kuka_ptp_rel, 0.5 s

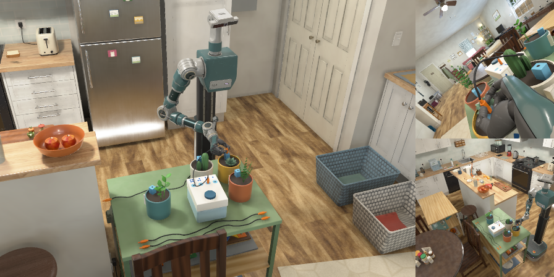R joints -21 20 -30 120 111 36 -26, 438 -50 154, 76 60 -24, 63 -77 9, 0, tips 20 38 106, 19 58 107, 7 45 62, -11 43 55, -22 42 51. Torso joints 845. Base. Camera 2091 -749 1374, -80 28 -54, 32 95 2

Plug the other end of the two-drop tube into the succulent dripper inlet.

PTP_REL {A1 1.25, A2 0.86, A3 -0.69, A4 2.67, A5 10.58, A6 3.85, A7 -10.65}
SET_index({index_x 0.2, index_y -0.4, index_z -1.3})
